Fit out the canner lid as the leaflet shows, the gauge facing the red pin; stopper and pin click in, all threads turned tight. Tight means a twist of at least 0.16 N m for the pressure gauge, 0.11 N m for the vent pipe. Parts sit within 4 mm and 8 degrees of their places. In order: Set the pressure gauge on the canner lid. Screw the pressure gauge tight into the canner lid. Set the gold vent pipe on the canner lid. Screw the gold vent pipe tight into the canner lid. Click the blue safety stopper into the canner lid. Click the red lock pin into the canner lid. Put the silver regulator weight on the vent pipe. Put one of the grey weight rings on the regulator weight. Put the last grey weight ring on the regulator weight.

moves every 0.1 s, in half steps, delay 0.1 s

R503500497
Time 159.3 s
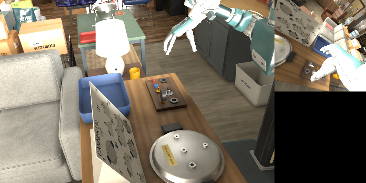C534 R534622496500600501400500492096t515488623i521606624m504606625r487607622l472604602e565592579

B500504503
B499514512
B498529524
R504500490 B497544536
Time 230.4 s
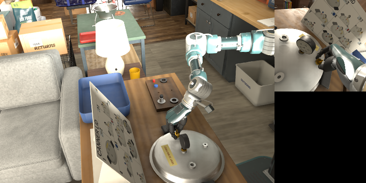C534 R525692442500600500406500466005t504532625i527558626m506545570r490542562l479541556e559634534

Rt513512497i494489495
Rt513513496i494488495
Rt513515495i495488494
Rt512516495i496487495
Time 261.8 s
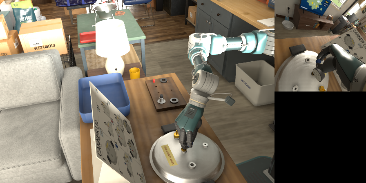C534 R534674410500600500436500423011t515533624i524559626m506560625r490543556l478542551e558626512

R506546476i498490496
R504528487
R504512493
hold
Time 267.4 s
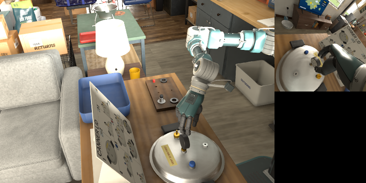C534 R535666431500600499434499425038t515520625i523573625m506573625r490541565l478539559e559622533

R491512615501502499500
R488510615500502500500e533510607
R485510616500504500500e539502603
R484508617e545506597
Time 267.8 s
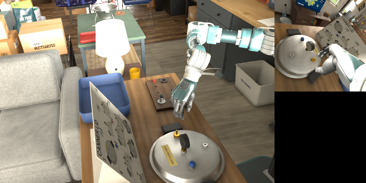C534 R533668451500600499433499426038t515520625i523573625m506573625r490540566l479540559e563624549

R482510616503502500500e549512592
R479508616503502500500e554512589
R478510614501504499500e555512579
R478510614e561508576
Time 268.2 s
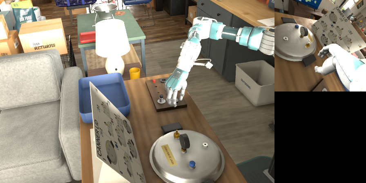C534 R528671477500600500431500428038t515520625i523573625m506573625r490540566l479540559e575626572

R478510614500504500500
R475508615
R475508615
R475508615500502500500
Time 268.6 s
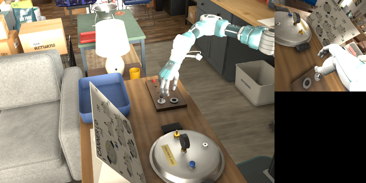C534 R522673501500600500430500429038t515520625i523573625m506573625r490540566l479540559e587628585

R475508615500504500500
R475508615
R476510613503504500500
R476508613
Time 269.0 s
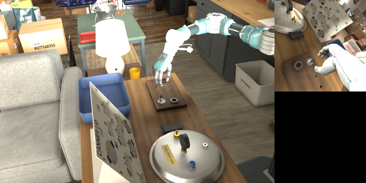C534 R517674521500600499428500430038t515520625i523573625m506573625r490540566l479540559e595629591

R476510613500502500500
R476514613500502500500
R476526610500504500500
R477538603
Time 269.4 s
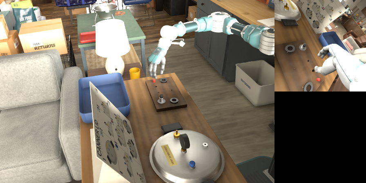C534 R511678547500600500427500432038t515520625i523573625m506573625r490540566l479540559e603630596

R483552584
R489556566
R495550541
R498534523
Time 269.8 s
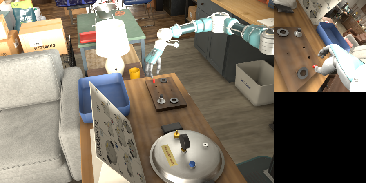C534 R508687560501600500426500432038t515520625i523573625m506573625r490540566l479540559e603630596

R502518507
hold
hold
hold
R501504499t500507500i500495500m500495500
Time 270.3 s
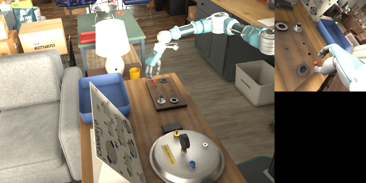C534 R508691562500600500426500432038t515520625i523573625m506573625r490540566l479540559e603631596

R503514500
R503526500t500506500m500495500
R503530500t500506500i500495500m500495500
R501526499t500506500m500495500
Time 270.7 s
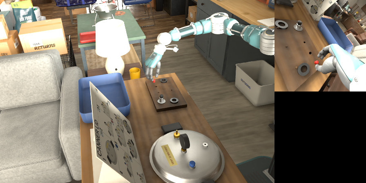C534 R508696562501600500426500432025t515528625i523568625m506567625r490540566l479540559e603632596

R501516499t500505500i500495500m500495500
R503508500t500506500i500495500m500495500
Rt500506500i500495500m500495500
Rt500506500i500495500m500495500
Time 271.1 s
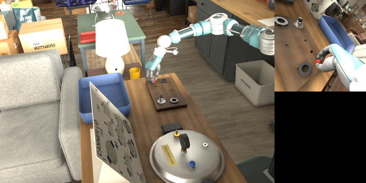C534 R507698563500600500426500432013t515534625i523562625m506562626r490540566l479540559e602632595

Rt500506499i500495500m500495500
Rt500501499i500495500m500494500
Rt501507498i500498499m500498499
R503498497t501514495i499496498m500496497r500501498l500500498
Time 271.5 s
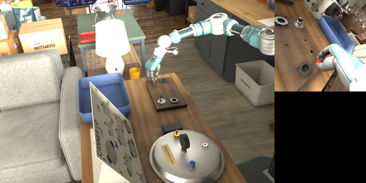C534 R507698563500600500426500432008t515535625i524558626m506557626r490540566l479540559e602632595

Rt502521493i499494497m500494496r500500497
Ri498492497m499492496l501500497
Rr500500497
R503494497r500500497l501501498
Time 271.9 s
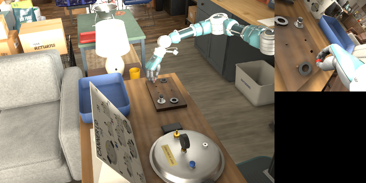C534 R508698563500600500426500432005t515538624i524559625m506558625r490540563l479540557e602632596

R503480497r500500497l500500498
R503462494r500500497l500500498
R509438478
R516424458500502500500i499491497r500501497l500501498
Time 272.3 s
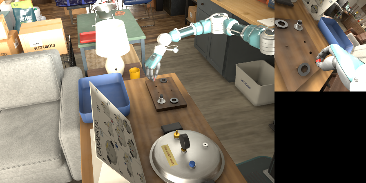C534 R508694562500600500426500432005t515539624i523559625m505558625r491540560l479540554e603632596

R526432429
R532452408500504500500
R535474395t502516494r499501499l500501498
R538486392500504500500
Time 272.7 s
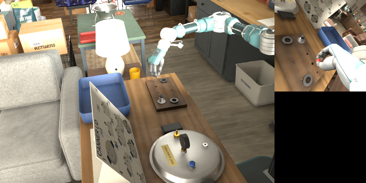C534 R513682547500600500425500434004t515539624i524559625m505558625r491541557l479541552e605630597

R537494390
R538498389500502500500r500501499
R537500390500502500500
R539500390500504500500
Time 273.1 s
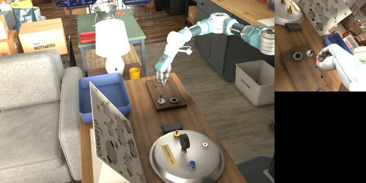C534 R520681526500600500424500435004t515539624i524559625m505558625r490542556l478542551e602631595

R538498392
R537498390500504500500
R537498390
R538498389499504501500e441478455
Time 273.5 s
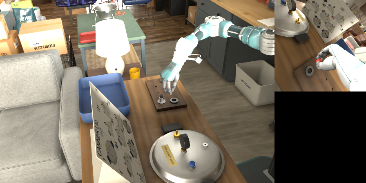C534 R527681504500600500422500437004t515539624i524559625m505558625r490542556l478542551e593633590

R538498389e438470447
R537496390500504500500
R538502392
R538500392500504500500
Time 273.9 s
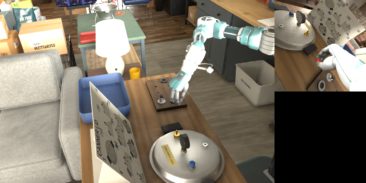C534 R535681480500600500421500439004t515539624i524559625m505558625r490542556l478542551e577630575

R538500392t501516494i498490496r500501500
R538498389499504501500e443502411
R538498389e447496401
R538498389500504500500
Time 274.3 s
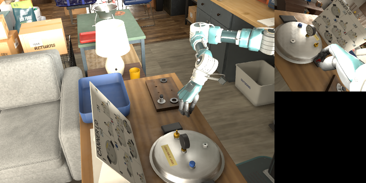C534 R543681458500600500420500441004t514539624i524558625m505558625r490543556l478542551e566630557

R538502392
R537500393500502500500
R533506406499502501500
R528510421
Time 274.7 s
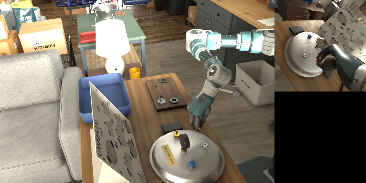C534 R550681438500600500419500442004t514539624i524558625m505558625r490543556l478542551e559631535

R521516446500502500500
R512516468e497506465
R506512487e499500483
hold
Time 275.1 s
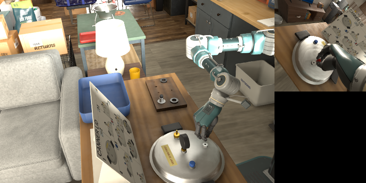C534 R553684430500600500418500443004t514539624i524558625m505558625r490543556l478542551e558633527

hold
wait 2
R503500500
R504506498
R506510500t503516494i497490496
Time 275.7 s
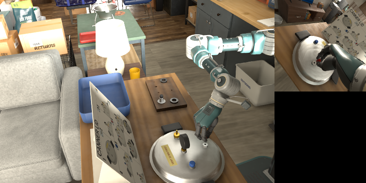C534 R553685430500600500418500443004t514539624i524558625m505558625r490543556l478542551e558633527

R506512500
R506512500
R506512500
R504512498
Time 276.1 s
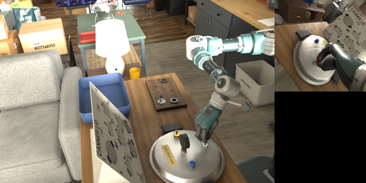C534 R553687430500600500418500443004t515539624i523559625m505557625r490543556l478542551e558634527

R504512498
R503512500
R503512500
R503512500
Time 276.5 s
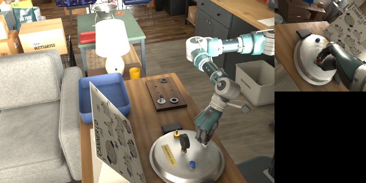C534 R553689430500600500418500443004t515539624i523559625m505557625r490543556l478542551e558636527

hold
hold
R501500499500500500500
R503500500
hold
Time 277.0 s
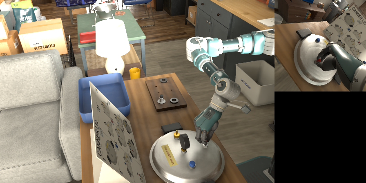C534 R553689430500600500418500443004t515539624i523559625m505557625r490543556l478542551e558636527

hold
hold
hold
R503508500
R504516501
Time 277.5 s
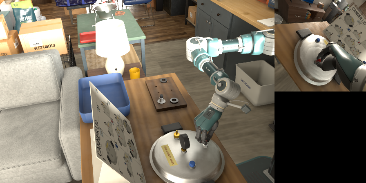C534 R553689430499600499418499443004t515539624i523559625m505557625r490543556l478542551e558636527

R504522501
R504528501
R503532500
R503532500503500497500t502518493i499493498
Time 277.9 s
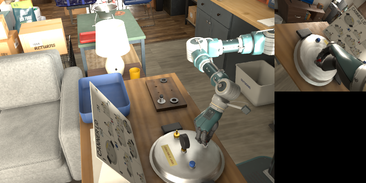C534 R553691430499600499418498443004t515539624i523558625m505557624r490543556l478542551e558637527

R504532501
hold
hold
R501522501
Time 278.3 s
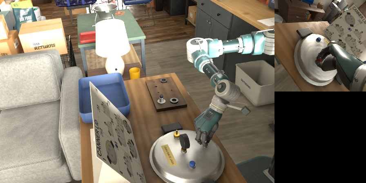C534 R553691430499600499418499442003t515539624i524559625m505557624r490543556l478542551e559638527

R503516500
R503508500
R503500500
R503496500
R503496500
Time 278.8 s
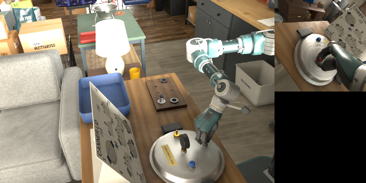C534 R553691430500600500418500443004t515540624i524559625m505557625r490543556l478542551e558637527

R503496500
hold
hold
hold
R503500500t501508497i499495498m500496498
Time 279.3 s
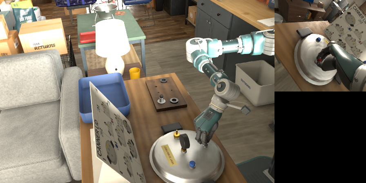C534 R553691430500600500418500443004t515540624i524559625m505557625r490543556l478542551e558637527

Rt500499500i500499500m500499500
R503502500i500501500m500501500
Rt500499500i500502500m500502500
Rt500499500i500503500m500503500
R501500499t500498500i500503500m500503500
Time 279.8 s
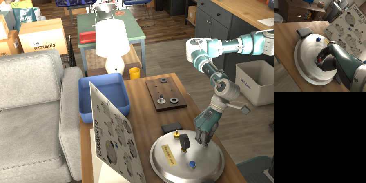C534 R553691430500600500418500443008t515538624i524561626m505559625r490543556l478542551e558637527

R500490497t500496500i499504500m500504500
R497478497i500502500
R497474497t500496500i500499500m501501500r500500503l500499501
R499478499t500497500r500497506l500498505
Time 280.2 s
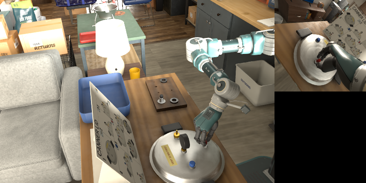C534 R553689430500600500418500443014t515534624i524565626m505563625r490543556l478542551e558636527

Rr500499504l500499504
R501494499r500497504l501499506
Rt500499500r500498503
Rr500498503l501499504
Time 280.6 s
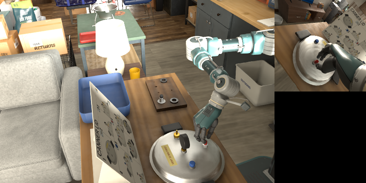C534 R553686430500600500418500443016t515532624i524563626m506563625r490541561l478540556e558635527

Rr500500502l500500502
Rt500504500i500494500m500496500r500501502
R501500499
Rt500504500i500494499m500496500
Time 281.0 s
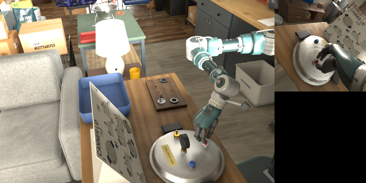C534 R552686430500600500418500443011t515534624i524559626m506560625r490540565l478539559e558635527

Rt500504500i500494499m500496500
Rt500504500i500495500m500496500
Rt500504500m500496500
Rt500504500i499496500m500496500
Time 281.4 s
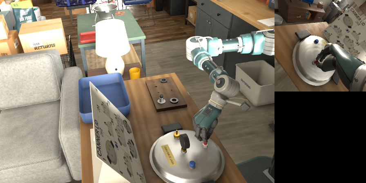C534 R552686430500600500418500443002t515538624i524553625m506556625r490540566l479539559e558635527

Rt500504500m500496500
Rt500502500i500499500m501500500
Rt501507498i499496499m500497499l500500499
Rt502516494i498492497m499493497r500500497l500500497
Rt503523489i497488494m499489494l501500497
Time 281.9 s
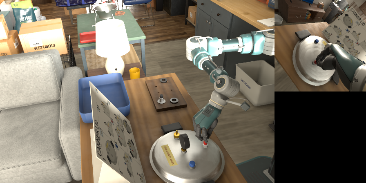C534 R552686430500600500418500443000t515542624i524551626m506552625r490540566l478539559e558635527

Rt502516493i498492496m500493496r500500497l501501497
Rt501506498i499497499m500498499r500500497l501501498
R501504499t500499500i499499500m499501500r500500497l501501498
R501512499r500500497l500500498
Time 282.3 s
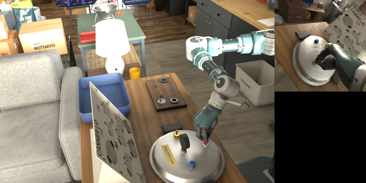C534 R552686430500600500418500443000t515544623i524551625m506551624r490540561l479540555e558635527

R503518500r500501498e500504503
R503522500t501505498i499496498m500498499r499502500
R503530500t502514494i497491497m500493497
R501534499t503523490i496487494m500489494r499501499l500501499
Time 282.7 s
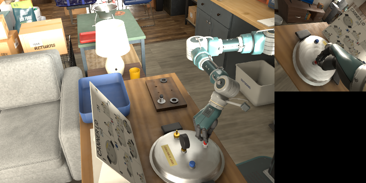C534 R552687430500600499418499443000t515543623i524550625m506552624r490541559l479540554e558635527

R501538501r500501498
R501542501i495487494r500501497l500501498
Ri494489495m497491496
R501536499r500501498
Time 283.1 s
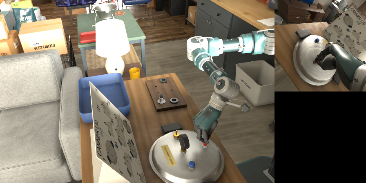C534 R552688430499600499418498443000t516546622i526549625m508549623r490542557l478541552e558636527

Rl500500499
hold
R503528500m499491495
R503516500
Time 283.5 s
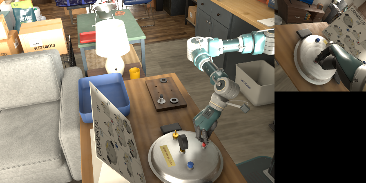C534 R552689430499600498418498443000t515548622i526549625m506550624r490543556l478541551e558636527

R504502501t502517492
R504488501
R506482500
R506484500t502514493i495492496m500492496
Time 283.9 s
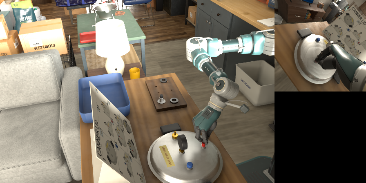C534 R552688430500600500418500443000t516549622i526548625m506550624r490543556l478541551e558635527

Rt502516492i495491496m499491495
R503498500t502517491i495490495
Ri496488495
R503496500i496489495
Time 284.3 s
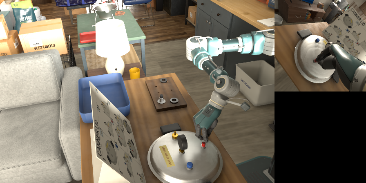C534 R552686430500600500418500443000t514549622i524550625m504549624r490543556l478541551e558635527

R501482501t503505497i499498498m502499498r500499502l501500501
R499466507t502485502i500514501m502512501r500499503l501498505e500478506
R486458536500504500500t501470503i503521502m501523502r500498508e503472535
R474462568500508500500t499469503i501523501m500523502r500498507l501498507
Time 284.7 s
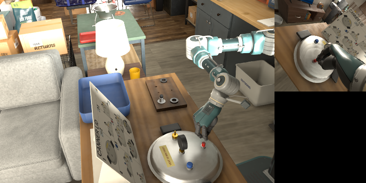C534 R552683430500600500418500443000t515549621i524553625m505552623r490542558l478541552e558633528

R463478595500510500500t499479501m501516501
R457492604500508500500t500492500i499507499r500500502l500500503
R456504609500508500500i499502499r500500502e532498602
R456506609500510500500m501500500r500500501
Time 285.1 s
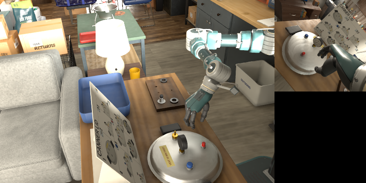C534 R545678447500600500415500447042t514518624i524575626m506575625r490540565l479539559e561631544

R456504609500510500500
R455502607501510501500
R455504607501510501500
R456506609501510499500e554496578
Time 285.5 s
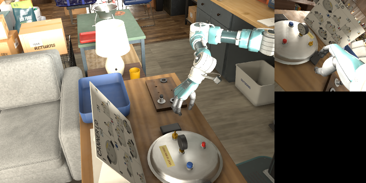C534 R535679469500600499412500453043t515518624i524576625m506575625r490540566l478539560e569631564

R456506609501510499500e555494571
R456504609500510500500e554494562
R456506609501510501500
R456506606501510501500
